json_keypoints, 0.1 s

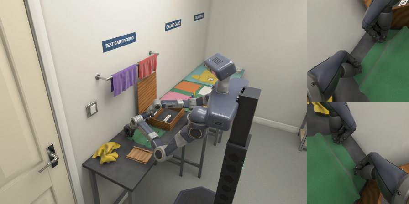R 624 -77 815, 2 2 -100, 91 42 3, 0, tips 14 44 125, 22 51 126, 4 49 126, -12 47 122, -28 49 110. L 630 64 816, 3 -1 -100, -90 43 -3, 0, tips 15 -43 125, 22 -53 127, 4 -49 126, -12 -47 122, -28 -49 109. Base. Camera -173 1129 1831, 44 -76 -48, -86 -50 1
{"right": {"points": [621.1, -78.7, 935.2, 614.6, -80.9, 815.0, 632.7, -72.4, 815.5], "thumb": [14.4, 44.1, 125.1], "index": [21.9, 51.5, 126.0], "middle": [4.1, 49.0, 125.6], "ring": [-12.4, 47.4, 121.9], "little": [-27.6, 48.6, 109.6]}, "left": {"points": [626.5, 64.3, 935.5, 620.8, 67.8, 815.2, 638.9, 59.3, 815.8], "thumb": [14.8, -43.5, 125.2], "index": [21.5, -53.3, 126.5], "middle": [3.7, -48.8, 126.1], "ring": [-12.5, -47.1, 121.7], "little": [-27.6, -49.1, 109.4]}, "base": [0.0, 0.0, 0.000]}

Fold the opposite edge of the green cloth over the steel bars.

{"right": {"points": [620.6, -78.7, 931.6, 613.6, -81.2, 811.4, 631.7, -72.7, 811.8], "thumb": [18.4, 77.1, 110.1], "index": [18.9, 34.5, 118.0], "middle": [5.1, 42.0, 120.7], "ring": [-12.4, 47.3, 122.0], "little": [-27.6, 48.5, 109.6]}, "left": {"points": [626.4, 64.9, 930.8, 619.6, 68.6, 810.6, 637.7, 60.1, 811.0], "thumb": [15.8, -59.5, 120.2], "index": [20.5, -44.3, 123.5], "middle": [4.7, -44.8, 124.1], "ring": [-12.4, -46.4, 121.6], "little": [-27.5, -48.4, 109.4]}, "base": [0.1, 0.0, 0.000]}
